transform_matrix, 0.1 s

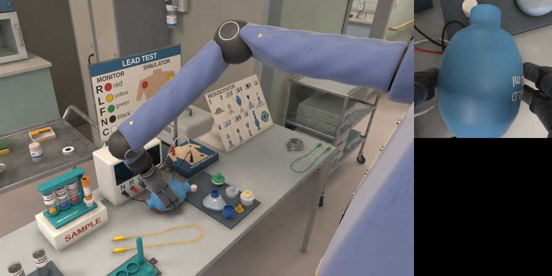R 799 18 62, 5 -49 -87, -96 21 -17, 95, tips 0 -63 177, 15 55 178, -15 54 179. Base. Camera 31 584 862, 61 -61 -50, -69 -72 2
matrix: -0.265 -0.963 0.047 0.799 -0.848 0.209 -0.488 0.018 0.460 -0.169 -0.872 0.062; gripper: 0.095; thumb: 0.000 -0.063 0.177; index: 0.015 0.055 0.178; middle: -0.015 0.054 0.179
base: 0.000 0.000 0.000

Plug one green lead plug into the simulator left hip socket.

matrix: -0.265 -0.963 0.047 0.799 -0.847 0.209 -0.488 0.019 0.460 -0.169 -0.872 0.062; gripper: 0.052; thumb: 0.000 -0.034 0.174; index: 0.015 0.035 0.176; middle: -0.015 0.034 0.177
